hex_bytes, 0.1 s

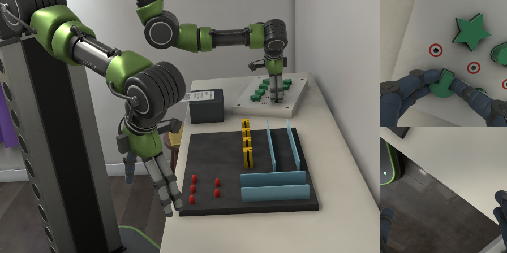R -128 482 756, 0 100 0, 63 0 -78, 126, tips 0 -75 146, 12 74 147, -12 74 147. L 225 610 1472, 1 100 -5, 5 5 100, 18, tips 0 17 144, 12 -13 144, -12 -24 146. Base. Camera 656, -4 42 90, 99 11 0

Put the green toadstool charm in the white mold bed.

8008008008008008000008008008008008008008008008008077DA7877FF80581CC0080082580C8007CF80D800800800800800800
